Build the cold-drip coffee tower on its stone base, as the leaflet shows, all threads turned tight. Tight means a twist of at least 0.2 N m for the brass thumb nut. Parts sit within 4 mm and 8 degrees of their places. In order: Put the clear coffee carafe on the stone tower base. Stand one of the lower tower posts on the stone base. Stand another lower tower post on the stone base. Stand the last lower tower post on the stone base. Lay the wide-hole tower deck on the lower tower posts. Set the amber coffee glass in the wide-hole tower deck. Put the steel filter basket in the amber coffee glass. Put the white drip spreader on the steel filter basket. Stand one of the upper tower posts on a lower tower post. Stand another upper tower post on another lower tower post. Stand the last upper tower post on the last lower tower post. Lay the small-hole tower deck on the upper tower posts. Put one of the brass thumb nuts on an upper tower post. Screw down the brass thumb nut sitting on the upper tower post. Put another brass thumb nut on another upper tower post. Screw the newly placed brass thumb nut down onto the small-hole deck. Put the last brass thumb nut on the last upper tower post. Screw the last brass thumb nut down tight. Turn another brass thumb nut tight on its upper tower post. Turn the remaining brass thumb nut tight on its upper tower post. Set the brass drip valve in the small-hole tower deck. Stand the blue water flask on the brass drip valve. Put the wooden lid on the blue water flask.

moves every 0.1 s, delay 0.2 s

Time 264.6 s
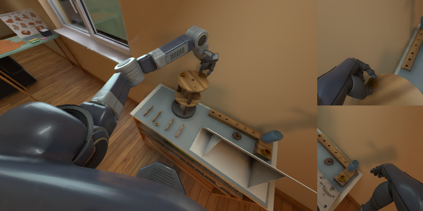C555 R669602261500600500539500592096t515488623i521606624m504606625r487607622l472604602e612598202 L567596377500600500409500458003t501467624i529442626m506455569r490458562l478459556e473564338 E523555

Lt500505500i500495500
Lt506507500i493493500
L498500499t513508500i487492500
Lt515506500i486494500
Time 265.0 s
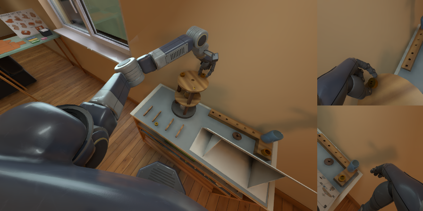C555 R669602261500600500539500592096t515488623i521606624m504606625r487607622l472604602e612598202 L566596377500600500409500458010t501471624i529437626m506455569r490458562l478459556e473564338 E523555

Lt510501500i490500500
Lt505494499i496507499
Lt502488498i500513498
Lt499488497i502513497
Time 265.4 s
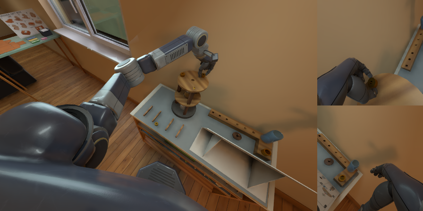C555 R669602261500600500539500592096t515488623i521606624m504606625r487607622l472604602e612598202 L566596377500600500409500458013t515473624i515435626m506456569r490458562l478459556e473564338 E523555

Lt498490498
Lt497490498i503510497
Lt497489498i504511497
Lt496488498i504511497
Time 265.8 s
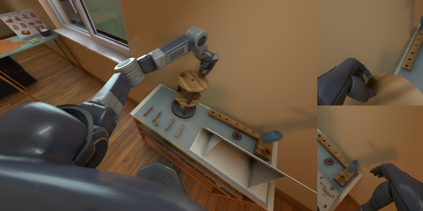C555 R669602261500600500539500592096t515488623i521606624m504606625r487607622l472604602e612598202 L566596377500600500409500458011t514472624i516436626m506456569r490458562l478459556e473564338 E523555

Lt496488498i504512497
Lt497487498i504512497
Lt498486498i503513497
Li501513497
